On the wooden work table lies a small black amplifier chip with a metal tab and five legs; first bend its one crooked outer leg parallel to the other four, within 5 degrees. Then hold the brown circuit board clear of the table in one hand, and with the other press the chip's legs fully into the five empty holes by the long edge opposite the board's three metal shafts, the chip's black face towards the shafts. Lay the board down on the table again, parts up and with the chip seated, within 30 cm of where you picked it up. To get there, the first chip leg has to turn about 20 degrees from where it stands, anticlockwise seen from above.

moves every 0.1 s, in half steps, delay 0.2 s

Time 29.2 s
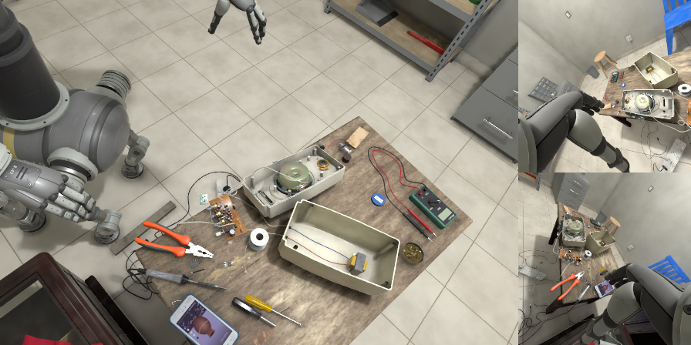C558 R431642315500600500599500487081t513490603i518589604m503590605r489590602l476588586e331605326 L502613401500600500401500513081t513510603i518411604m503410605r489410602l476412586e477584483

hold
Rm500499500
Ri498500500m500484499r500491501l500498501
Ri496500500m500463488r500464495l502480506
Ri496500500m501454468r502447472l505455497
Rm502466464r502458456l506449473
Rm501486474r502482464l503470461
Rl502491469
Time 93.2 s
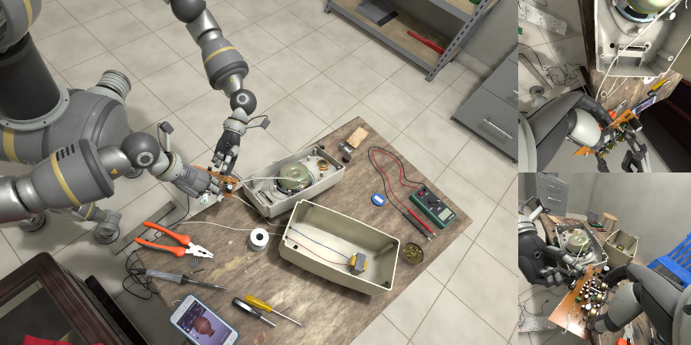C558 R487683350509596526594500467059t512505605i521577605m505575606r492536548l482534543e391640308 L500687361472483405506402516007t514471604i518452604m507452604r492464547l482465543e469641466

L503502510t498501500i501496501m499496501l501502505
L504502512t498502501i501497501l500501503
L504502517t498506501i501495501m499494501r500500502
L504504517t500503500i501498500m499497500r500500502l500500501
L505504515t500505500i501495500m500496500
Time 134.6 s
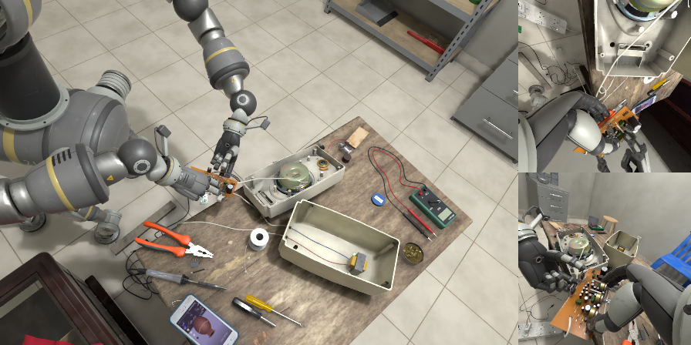C558 R487683349512594533594499467059t512505605i521577605m505576606r492536548l482534543e389639307 L500687361473482406507402517035t513484605i520437605m505437605r492466556l482467550e471640466

Lt499500500
Lt499500500l500500501
Lt500501500
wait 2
Lt500496500i500503500m500503500
Lt500495500i500505500m500505500
Lt500495500i500505500
Lt500495500i500505500m500505500
Lt500500499i500505500m500505500
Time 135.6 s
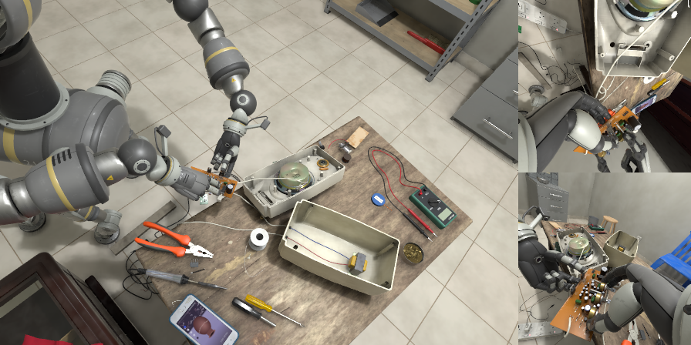C558 R487683349512594533594499467059t512505605i521577605m505576606r492536548l482534543e389639307 L500687361473482406507402517024t513479605i520443605m505442605r492466556l482467550e471640466

Lt500499500i500501500m501500500
Lt501493498i500502499m500501499r500500499l500500499
Lt501487498i500503499m500502499r500500497l501500498
Lt501485496i499506498m499506498
Li499507498r500500497l501500498
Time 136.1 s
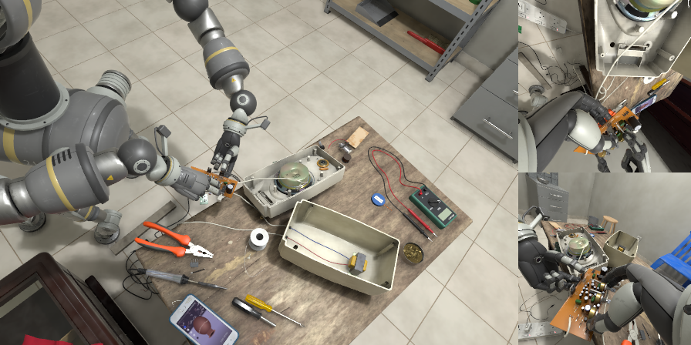C558 R487683349512594533594499467059t512505605i521577605m505576606r492536548l482534543e389639307 L500687361473482406507402517021t513478604i520444605m505444605r492466555l482467549e471640466

Li499508498m500507498l501500498
Lr500500498l500500498
Lt501487497r500500498l500500498
Lr500500498l500500498
Lr500500498
Lr500500498l500499498
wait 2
Lt501493498i499504499m500503499
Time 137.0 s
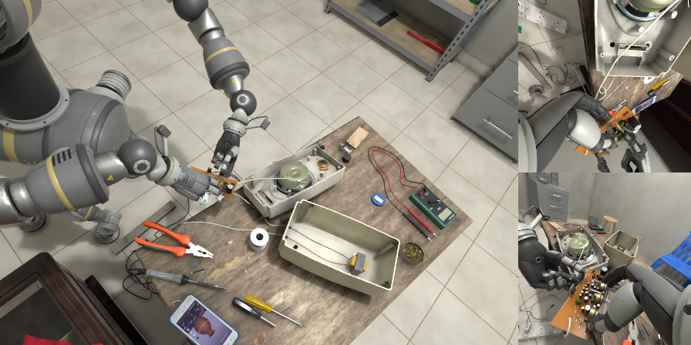C558 R487683349512594533594499467059t512505605i521577605m505576606r492536548l482534543e389639307 L500687361473482406507402517020t513477605i520445605m506445605r492466549l482466544e471640466

Lt500501500i500501500m500501500r500500501l500501501
Li500499500m500499500
hold
Lt500500499i500499500m500498500
Lt500501500i500498500
Lt500505500i500495500m500495500
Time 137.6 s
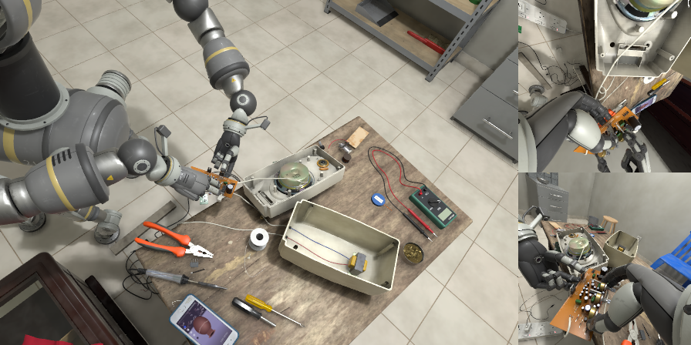C558 R487683349512594533594499467059t512505605i521577605m505576606r492536548l482534543e389639307 L500687361473482406507402517023t513479605i520444605m506444605r492466549l482467545e471640466

Lt500507500i500492500m500492500r500500502l500500501
Lt500506500i500493500
Lr499499504l500500503
Lr500500503l500500503
Lr500500503l500500503
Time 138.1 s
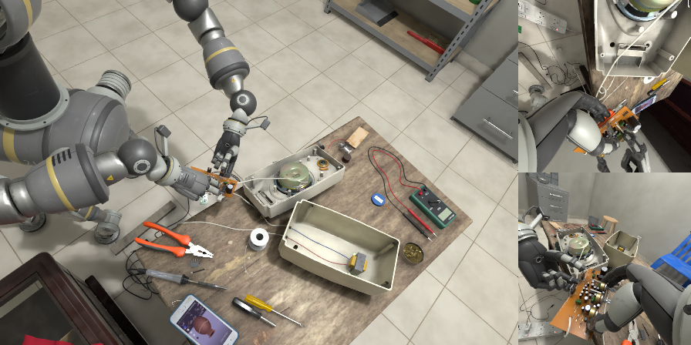C558 R487683349512594533594499467059t512505605i521577605m505575606r492536548l482534543e389639307 L500687361473482406507402517038t512486604i520435606m506435605r492466551l482467546e471640466

hold
hold
L502502511r500500501l501500501
L506504524
L511500538500498504500l500500501
L513496545501494509500
